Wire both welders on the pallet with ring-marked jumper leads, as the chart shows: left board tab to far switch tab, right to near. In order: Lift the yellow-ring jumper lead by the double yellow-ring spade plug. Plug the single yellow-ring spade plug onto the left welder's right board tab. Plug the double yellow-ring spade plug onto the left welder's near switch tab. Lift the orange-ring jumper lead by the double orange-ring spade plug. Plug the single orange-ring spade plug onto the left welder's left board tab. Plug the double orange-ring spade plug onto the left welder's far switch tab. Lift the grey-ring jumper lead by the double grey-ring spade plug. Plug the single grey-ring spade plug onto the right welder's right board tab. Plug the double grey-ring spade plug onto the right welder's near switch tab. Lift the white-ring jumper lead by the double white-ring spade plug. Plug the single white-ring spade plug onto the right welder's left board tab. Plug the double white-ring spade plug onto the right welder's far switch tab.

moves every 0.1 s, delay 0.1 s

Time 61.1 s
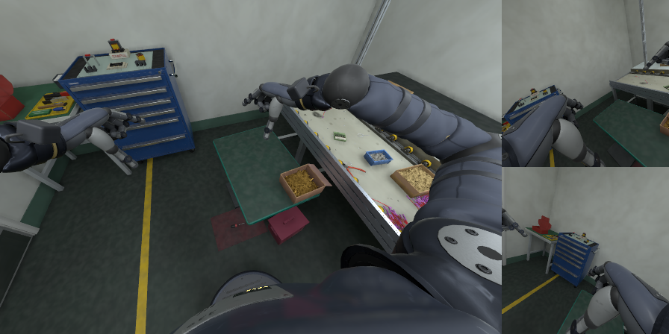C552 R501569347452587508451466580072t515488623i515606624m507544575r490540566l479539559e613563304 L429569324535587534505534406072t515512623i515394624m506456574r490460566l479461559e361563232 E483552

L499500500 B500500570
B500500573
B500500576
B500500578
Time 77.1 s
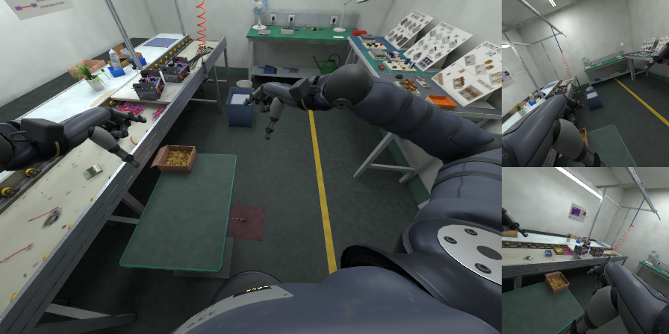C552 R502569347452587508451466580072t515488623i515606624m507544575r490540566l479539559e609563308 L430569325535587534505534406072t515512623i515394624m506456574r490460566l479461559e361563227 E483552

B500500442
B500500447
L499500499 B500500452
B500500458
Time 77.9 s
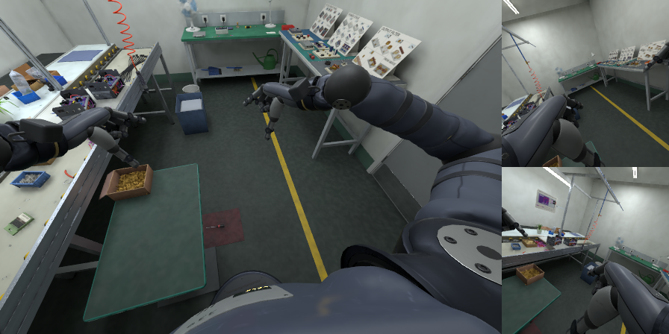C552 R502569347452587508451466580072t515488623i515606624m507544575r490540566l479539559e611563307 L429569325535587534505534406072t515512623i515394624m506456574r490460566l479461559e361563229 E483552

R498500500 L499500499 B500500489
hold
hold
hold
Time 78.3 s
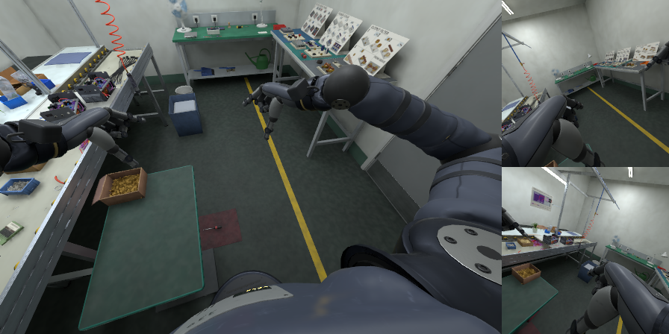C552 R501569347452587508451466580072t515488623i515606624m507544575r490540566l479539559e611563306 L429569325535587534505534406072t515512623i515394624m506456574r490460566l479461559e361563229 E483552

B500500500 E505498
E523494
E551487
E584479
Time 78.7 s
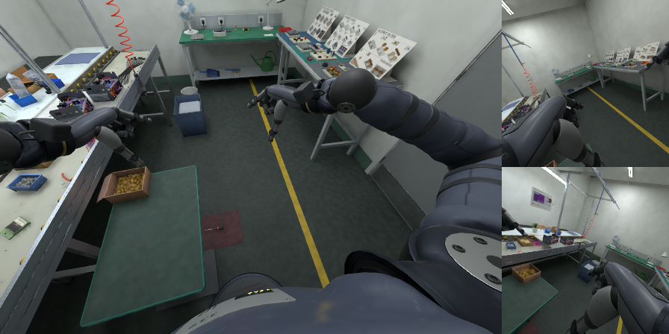C551 R507570346453587511455466583072t515488623i515606624m507544575r490540566l479539559e615563300 L434569328537587532501534406072t515512623i515394624m506456574r490460566l479461559e361563236 E486551

E613472
E636466
E650462
E654461
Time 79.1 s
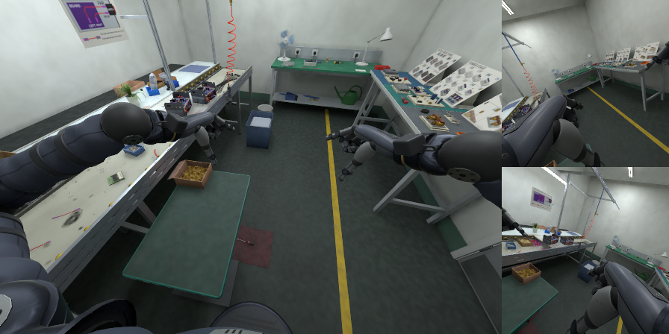C544 R561572326463587532500466594072t515488623i515606624m507544575r490540566l479539559e634566234 L488572345548587511456534417072t515512623i515394624m506456574r490460566l479461559e380566299 E514544

E649463
E634467
E610472
E579480
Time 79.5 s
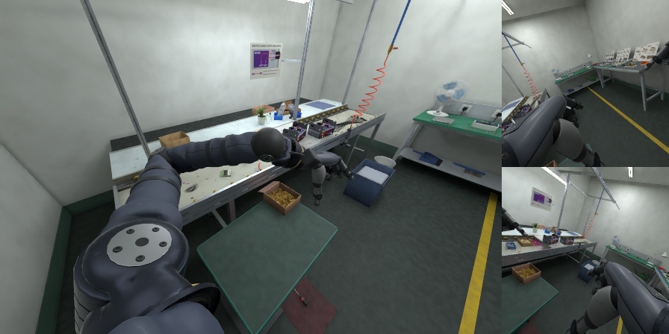C535 R606576268489587547556466576072t515488623i515606624m507544575r490540566l479539559e610569151 L559575326545587480415534460072t515512623i515394624m506456574r490460566l479461559e445569353 E551535

E546488
hold
hold
hold
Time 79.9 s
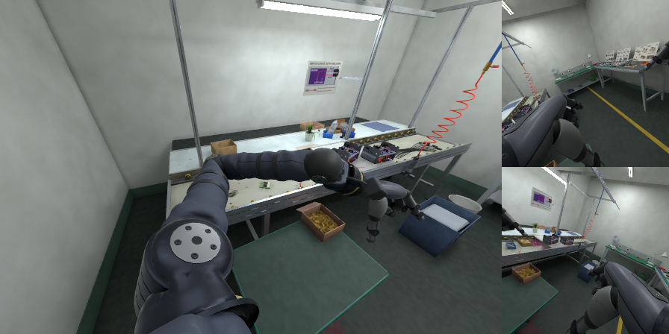C532 R612577244500587549570466562072t515488623i515606624m507544575r490540566l479539559e592570128 L578577311539587471409534478072t515512623i515394624m506456574r490460566l479461559e473570361 E563532

hold
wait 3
R500502500 L500502500
R500506500e500506500 L500506500e500506500
R500510500e500510500 L500509500e500510500
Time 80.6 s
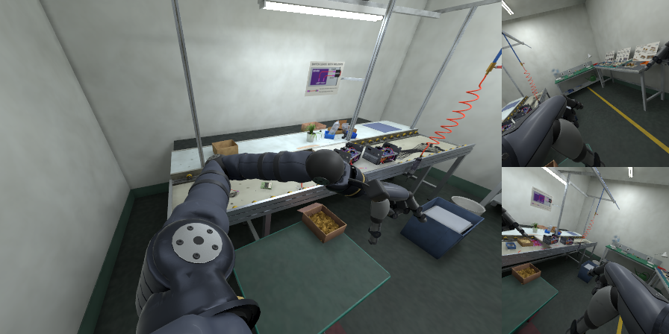C532 R613577243500587549571466562072t515488623i515606624m507544575r490540566l479539559e591570128 L579577310539587471408534479072t515512623i515394624m506456574r490460566l479461559e473570361 E563531

R500512500e500513500 L500512500e501513500
R500515500e500516500 L500516500e500516500
R500519500e500519500 L500520500e500519500
R500522500e499520499 L500522500e499520500
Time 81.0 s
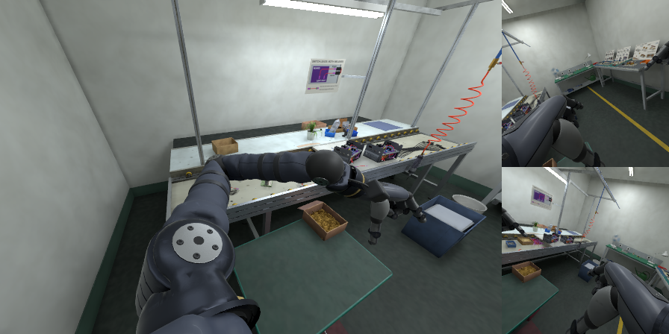C532 R613577243500587549571466562072t515488623i515606624m507544575r490540566l479539559e591571128 L579577310539587471408534479072t515512623i515394624m506456574r490460566l479461559e473571361 E563531

R500524500e499520499 L500523500e498520500
R500523500e499520499 L500522500e499520500
R500520499e500520500 L500520500e500520500
R500519499e500521500 L500520500e500521500
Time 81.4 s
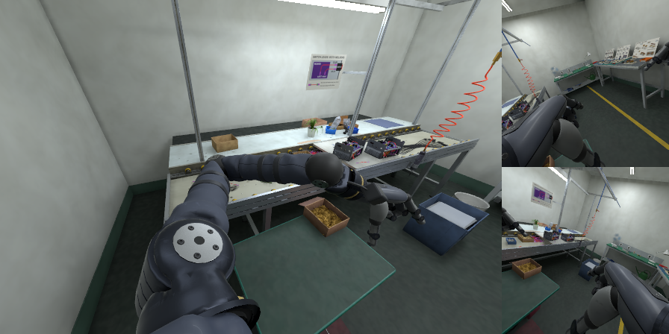C532 R613579243500587549571466562072t515488623i515606624m507544575r490540566l479539559e591571128 L579579310539587471408534479072t515512623i515394624m506456574r490460566l479461559e473571361 E563531

R500520500e500520500 L499520500e500521500
R500520501e500520500 L499520500e500520500
R500519500e500520500 L500519500e500519500
R500518500e500519500 L500518500e501518500
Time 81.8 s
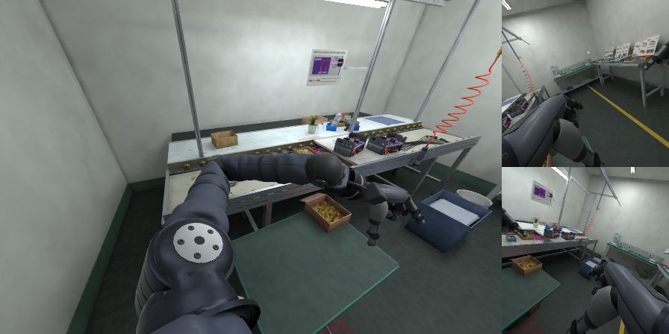C532 R613579243500587549571466562072t515488623i515606624m507544575r490540566l479539559e591570127 L578579310539587471408534479072t515512623i515394624m506456574r490460566l479461559e473570361 E563531

R500519500e500519500 L500519500e500519500
R500518500e500519500 L500518500e501519500
R499519500e500519500 L500519500e500519500
R500519500e500519500 L500519500e500519500
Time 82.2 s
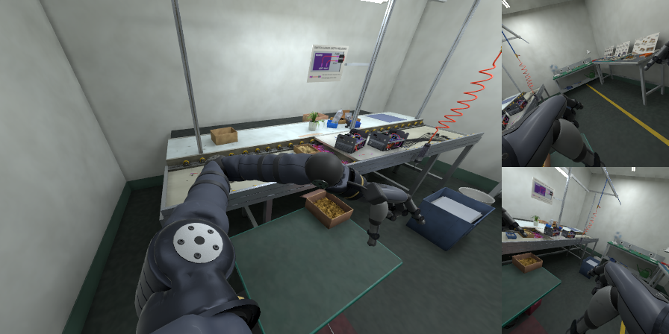C532 R613579243500587549571466562072t515488623i515606624m507544575r490540566l479539559e591570128 L578578310539587471408534479072t515512623i515394624m506456574r490460566l479461559e473570361 E563531

R500518500e500519500 L500518500e501519500
R500518500e500518500 L500518500e501518500
R500518500e500519500 L500518500e500519500
R500519500e500519500 L500519500e500518500
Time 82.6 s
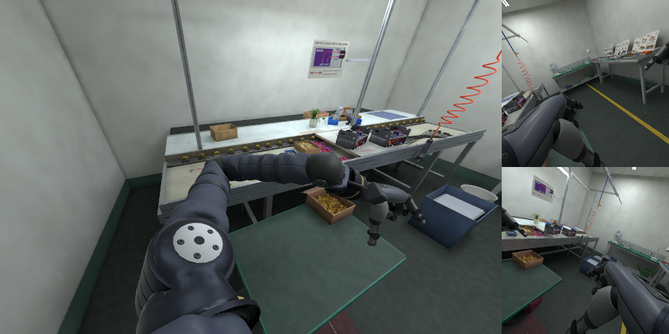C532 R613579243500587549571466562072t515488623i515606624m507544575r490540566l479539559e591571128 L579578310539587471408534479072t515512623i515394624m506456574r490460566l479461559e473571361 E563531

R500519500e500519500 L500519499e500519500
R500517499e500518500 L500517500e500518500
R500517500e500518500 L499517500e500518500
R499518500e500518500 L499518500e500518500
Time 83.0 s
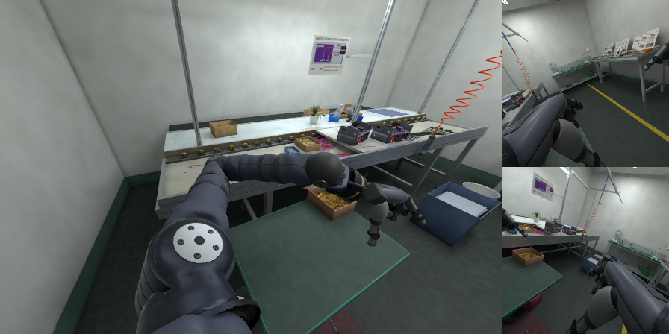C532 R613579243500587549571466562072t515488623i515606624m507544575r490540566l479539559e591570128 L579578310539587471408534479072t515512623i515394624m506456574r490460566l479461559e473570361 E563531

R500519500e500519500 L500519500e500519500
R500519500e500519500 L500518500e501519500
R500520500e500519500 L500520500e500520500
R500520500e500520500 L500521500e500520500
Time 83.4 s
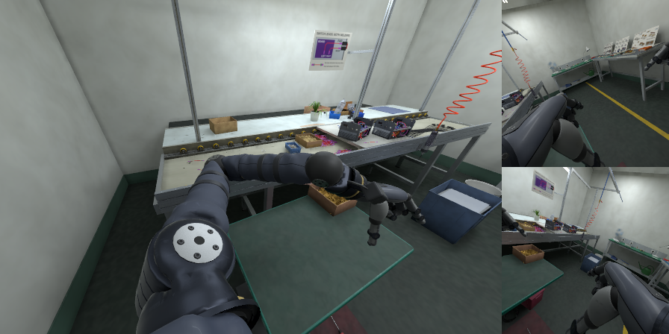C532 R613579243500587549571466562072t515488623i515606624m507544575r490540566l479539559e591571128 L578578310539587471408534479072t515512623i515394624m506456574r490460566l479461559e473571361 E563531

R500520500e500521500 L500521500e500520500
R500520500e500520500 L500520500e500520500
R500520500e500520500 L500519500e500520500
R500519500e500519500 L500518500e501519500
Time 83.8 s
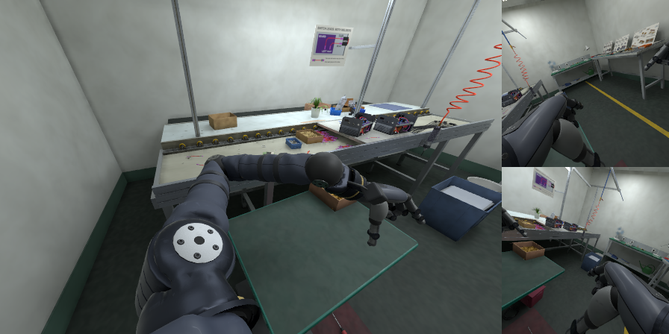C532 R613579243500587549571466562072t515488623i515606624m507544575r490540566l479539559e591570128 L578578310539587471408534479072t515512623i515394624m506456574r490460566l479461559e473570361 E563531

R500519500e500519500 L500519500e500519500
R500519500e500519500 L500519500e500519500
R500519500e500519500 L500520500e500519500
R499519500e500519500 L500519500e500519500
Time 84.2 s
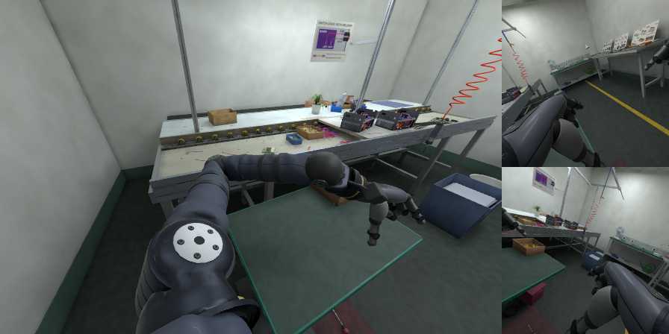C532 R613579243500587549571466562072t515488623i515606624m507544575r490540566l479539559e591570128 L579578310539587471408534479072t515512623i515394624m506456574r490460566l479461559e473570361 E563531

R500519500e500519500 L500519500e500519500
R500518500e500519500 L500518500e501519500
R500515500e501518501 L500515499e501518500
R500511500e501516501 L500511500e502515500
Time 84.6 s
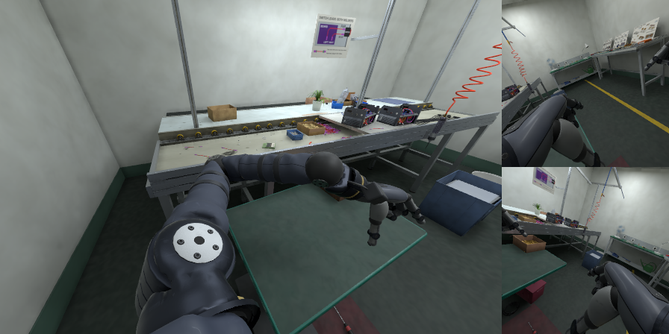C532 R613578243500587549571466562072t515488623i515606624m507544575r490540566l479539559e591570128 L579578310539587471408534479072t515512623i515394624m506456574r490460566l479461559e473570361 E563531

R500508499e501511501 L499507500e501510500
L499504500
R499501500
hold
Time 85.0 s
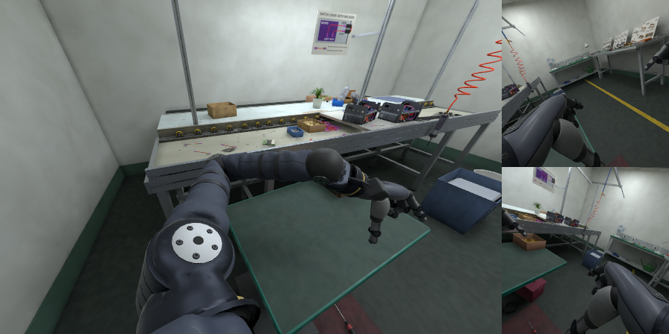C532 R613577243500587549571466562072t515488623i515606624m507544575r490540566l479539559e591571128 L578576310539587471408534479072t515512623i515394624m506456574r490460566l479461559e473570361 E563531

hold
hold
Rt500508502i500492502 L486500515501497502500t500492502i500508502
Rt500512502i500489502 L472499530503494505500t500488502i500511502
Rt500511501i500488501 L465499535503492506500t500489501i500512501
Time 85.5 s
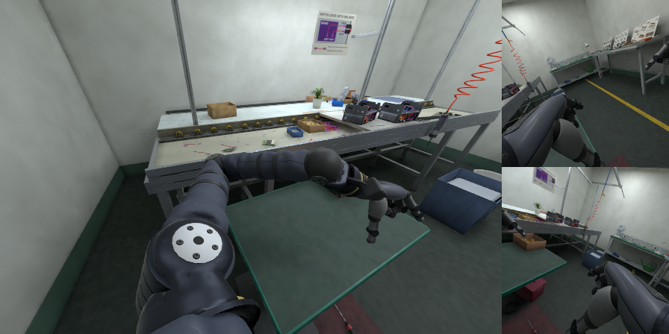C532 R612577243500587549571466562069t515489624i515603624m507544575r490540566l479539559e591571128 L576577313539588472408533477069t515511624i515397624m506456574r490460566l479461559e469569361 E563531

R500500500t500510500i500489500 L465500536503492506500t500491498i500511494
Rt500509499i500490499 L466499537503492507500t500491493i500510490
Rt500510500i500489500 L465499538503492507500t500489487i501512483
Rt500511500i500488500 L464499538503492507500t501489484i501511487
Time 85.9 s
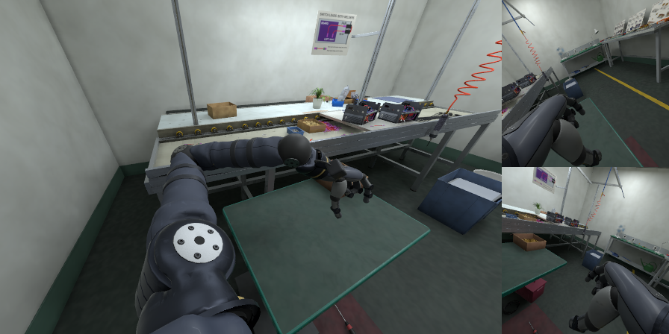C532 R613577243500587549571466562046t515504625i515587625m507544575r490540566l479539559e591571128 L561577329533592481409526467045t515495623i515415620m506456574r490460566l479461559e449560357 E563531

Rt500511500i500488500 L464499538503492507500t501488488i501510493
Rt500510500i500488500 L465499538503492507500t501488494i501510499e467485480
Rt500509500i500488500 L465500538503492507500t500490498i501511500
Rt500509500i500495500 L464499538504492506500t501491500i501505500
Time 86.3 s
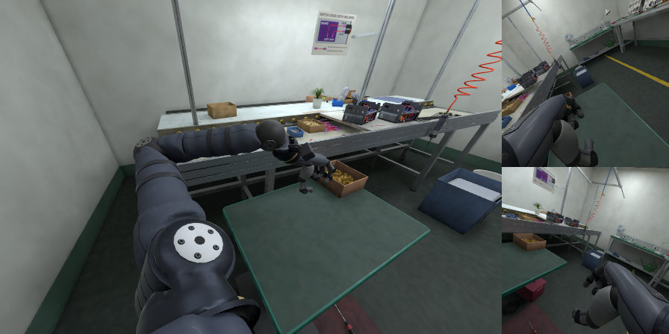C532 R613577243500587549571466562025t515518625i515572625m507544575r490540566l479539559e591571128 L545576347526596489412519457022t517480607i517429608m506456574r490460566l479461559e432551349 E563531

Rt500510500i500494500 L464500538504492507500t501494500i501504500
Rt500504499i500494499m500500499r500500499 L465499538503492507500i500501500
Rt501515495i502481494m500500497r500500497l500500498 L465499538503491507500t500502499i501507498m500500499r500500499l500500499
Rt500503499i500496499m499500500r500500499l500499500 L464499538503491506500t500502500i500501500m500501500r500500499l500501500
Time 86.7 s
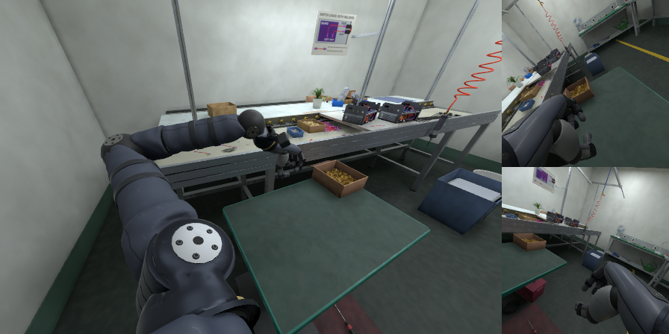C532 R613577243500587549571466562010t515528625i515563625m507544575r490540566l479539559e591571128 L529576364517598496416513447010t518471607i518436608m506456574r490460566l479461559e422545340 E563531

Rt501512497i502491497m500500498r500500499l500500499 L464500538503492506500t500499499i500503499
Rt499495502i498510503m500500501r500500502l500500501 L465500538504492507500t501490497i501507497m500500498r500500498l500500498
Rt500501500i500501500r500500501 L465500538504492507500t500499500i499500500m500499500r500500501l500499500e496497494
Rt499494502i498509502r500500501 L465499538503492507500t499501501i499496501r500500501l500500501
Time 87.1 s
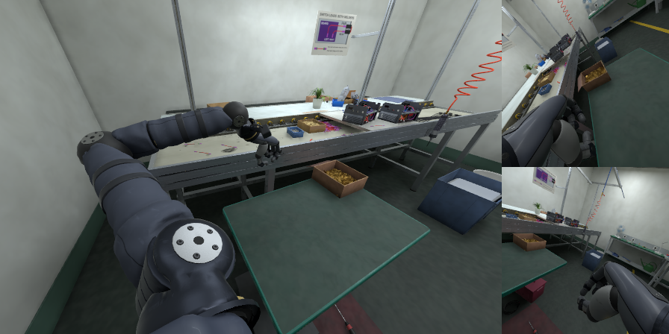C532 R613577243500587549571466562000t516537622i517554623m506544573r490540565l479539559e591571128 L513576381508600503422508438005t518469605i518441606m506457574r490460565l479461559e417542334 E563531

Ri499505501 L465499538503492507500t499503502i499494502
L465499538504491507500m500500501
L465499538504491506500
L465499539504492506500
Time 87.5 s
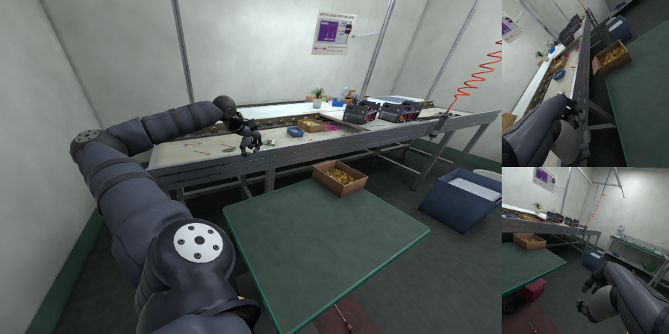C532 R613577243500587549571466562006t515532624i515561625m506544574r490540566l479539559e591571128 L499576396498600507429503430008t517470606i518437607m506456574r490460566l478461560e416540332 E563531

L465500539504492507500
L465500538503492507500
L465500538503492507500
L465499538504491507500
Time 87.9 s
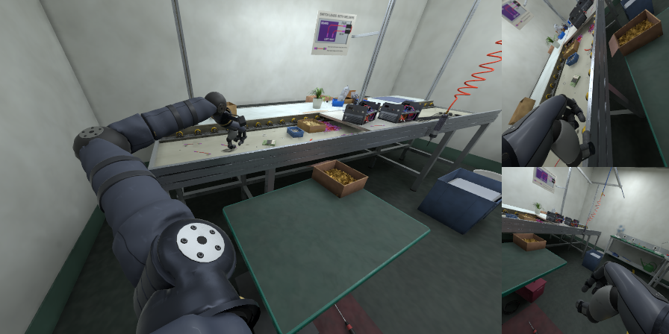C532 R613577243500587549571466562007t515531624i515562625m506544574r490540566l479539559e591571128 L480575415486598511439500420008t517470607i518436608m507456575r490460566l478461560e418539334 E563531

L465499539504491506500
L466499539504492506500
L466500539504492507500
L466501539504492507500
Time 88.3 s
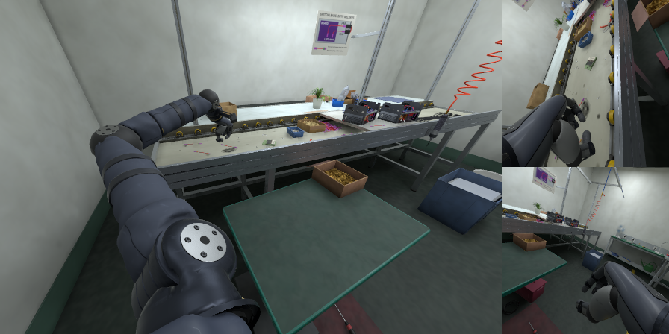C532 R613577243500587549571466562007t515531624i515562625m506544574r490540566l479539559e591571128 L464575433476596513450499413008t517470607i518436608m507456575r490460566l478461560e422540339 E563531

L466503539504492507500
L467509539504492506500
L470517537504493506500
L478531530503496504500
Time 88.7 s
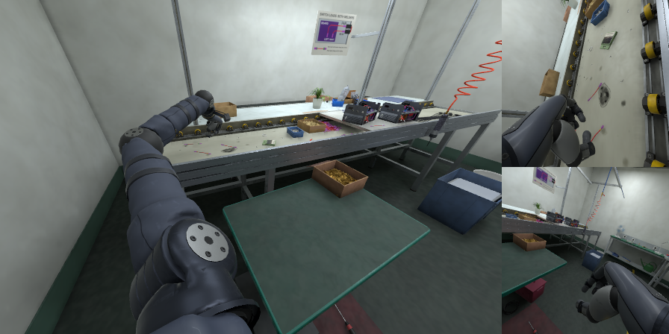C532 R613577243500587549571466562007t515531624i515562625m506544574r490540566l479539559e591571128 L451576448466593514460499408008t517470607i518436608m507456575r490460566l478461560e431545347 E563531

L486542523502498503500
L493544517
L497541512
L498532508501500500500
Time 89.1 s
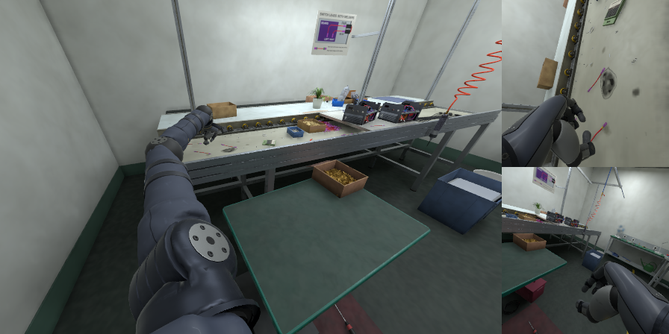C532 R613577243500587549571466562007t515531624i515562625m506544574r490540566l479539559e591571128 L441593460460591514466499406008t517470607i518436608m507456575r490460566l478461560e439554353 E563531

L499522506
L500511503
hold
L500499500
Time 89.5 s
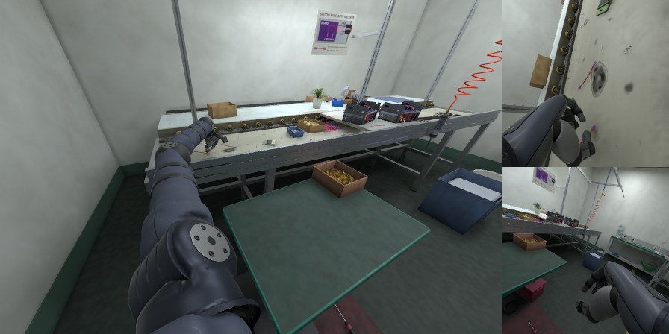C532 R613577243500587549571466562007t515531624i515562625m506544574r490540566l479539559e591571128 L440604463460591514466500406008t517470607i518436608m507456575r490460566l478461560e443557355 E563531

hold
L500501501
L496506503500501501500
L493511505501502501500
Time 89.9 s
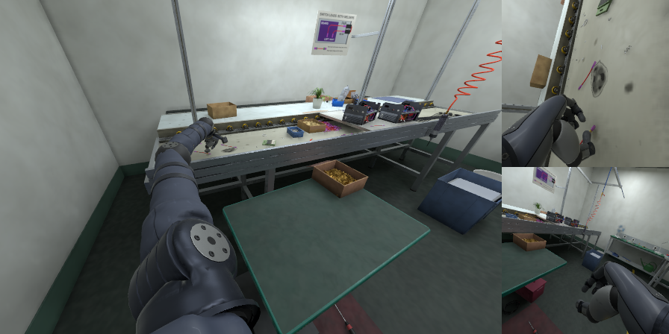C532 R613577243500587549571466562007t515531624i515562625m506544574r490540566l479539559e591571128 L440604463460591515466500406008t517470607i518436608m507456575r490460566l478461560e443558355 E563531

L494512505
L497511503500501501500
L499508501
L499506500
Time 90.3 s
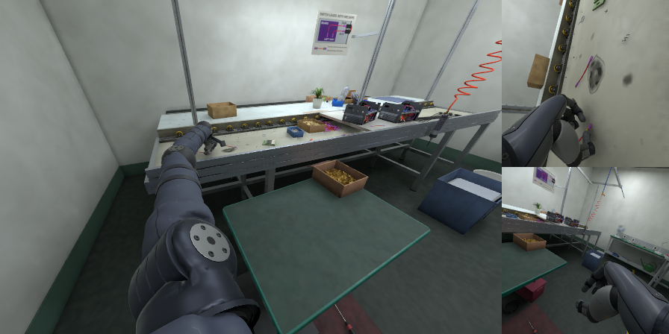C532 R613577243500587549571466562007t515531624i515562625m506544574r490540566l479539559e591571128 L438608465460590516464500407008t517470607i518436608m507456575r490460566l478461560e446561356 E563531

L499503500
hold
hold
Lt500496500i500504501
Lt500495500
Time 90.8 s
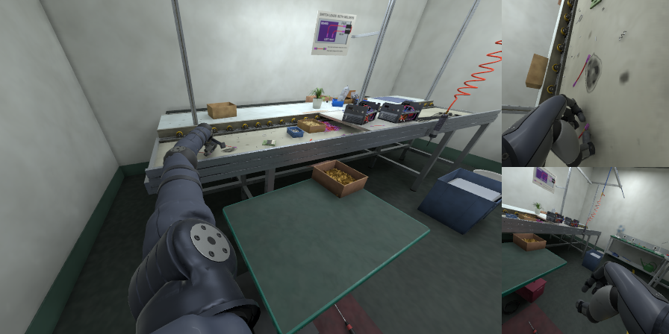C532 R613577243500587549571466562007t515531624i515562625m506544574r490540566l479539559e591571128 L438610465459590516464500407008t517469606i518436607m507456575r490460566l478461560e447562357 E563531

L500500500i500505500
L500500500i501505500
L500499500i501505500
Lt500499500i500505500
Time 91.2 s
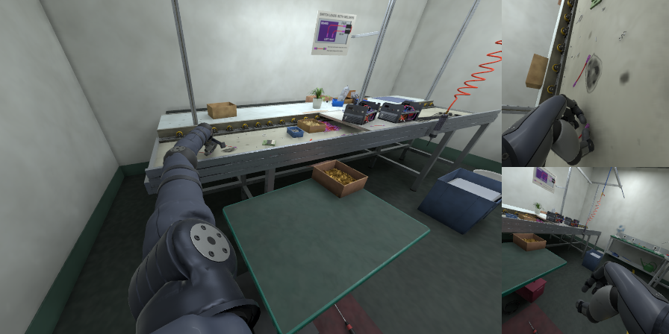C532 R613577243500587549571466562007t515531624i515562625m506544574r490540566l479539559e591571128 L438610465459590516464500407001t517465607i518442608m507456575r490460566l478461560e447561357 E563531

Lt500498500i500505500
Lt500497500i500504500
Lt500501499i500501499
L499500500t501498498i501503498m500500497r500500498l501499498
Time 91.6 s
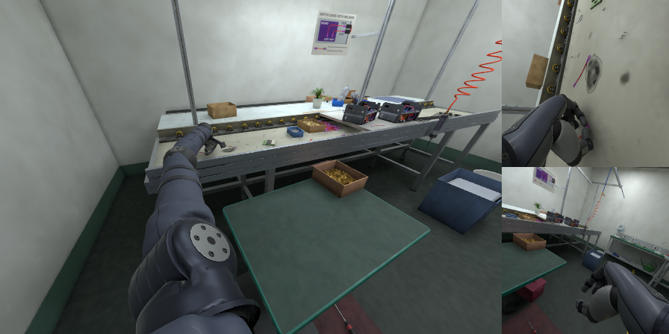C532 R613577243500587549571466562007t515531624i515562625m506544574r490540566l479539559e591571128 L438609465459590516464500407000t517464607i519446608m507456575r490460566l478461560e446561357 E563531

Lr500500497
Lt501496499i501503499m500500497r500500497l501500497
Lm500500497r500500497l500500498
Lt500497499i500502499m500500497r500500497l500500498
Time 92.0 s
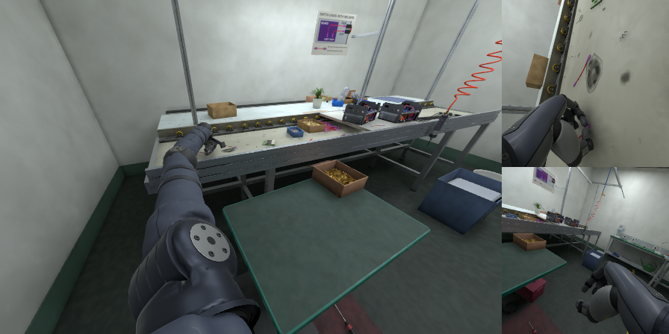C532 R613577243500587549571466562007t515531624i515562625m506544574r490540566l479539559e591571128 L438609465459590516464500407000t517464606i519447608m507456572r490460563l479461557e446561357 E563531

Lm500500497r500499498l500499498
L500500500
R500498500 L500498500
R500495500e500494500 L500494500e500495500
